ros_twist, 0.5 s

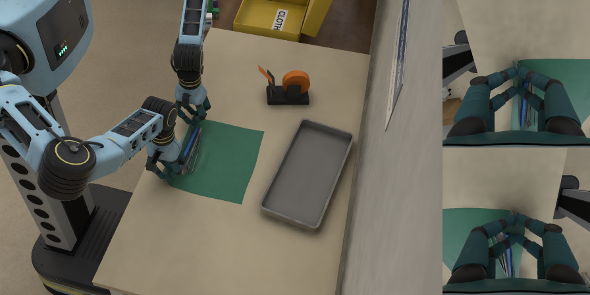R 375 -97 34, 1 0 -100, -100 1 -1, 0, tips 18 -7 128, 19 7 129, -19 5 128, -19 -4 127. L 378 104 34, 0 0 -100, 100 -2 0, 0, tips 19 8 128, 19 -6 128, -19 -5 127, -19 9 129. Base. Camera 750 -859 1145, -18 61 -77, 96 28 0

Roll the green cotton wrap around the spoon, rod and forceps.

right_twist: {linear: {x: 0.048, y: -0.001, z: -0.003}, angular: {x: 0.00, y: 0.00, z: 0.00}}
right_gripper: {position: 0.000}
right_thumb: {thumb_x: 0.000, thumb_y: 0.000, thumb_z: 0.000}
right_index: {index_x: 0.000, index_y: 0.000, index_z: 0.000}
right_middle: {middle_x: 0.000, middle_y: 0.000, middle_z: 0.000}
right_ring: {ring_x: 0.000, ring_y: 0.000, ring_z: 0.000}
left_twist: {linear: {x: 0.049, y: 0.001, z: -0.004}, angular: {x: 0.00, y: 0.00, z: 0.00}}
left_gripper: {position: 0.000}
left_thumb: {thumb_x: 0.000, thumb_y: 0.000, thumb_z: 0.000}
left_index: {index_x: 0.000, index_y: 0.000, index_z: 0.000}
left_middle: {middle_x: 0.000, middle_y: 0.000, middle_z: 0.000}
left_ring: {ring_x: 0.000, ring_y: 0.000, ring_z: 0.000}
cmd_vel: {linear: {x: 0.000, y: 0.000}, angular: {z: 0.000}}
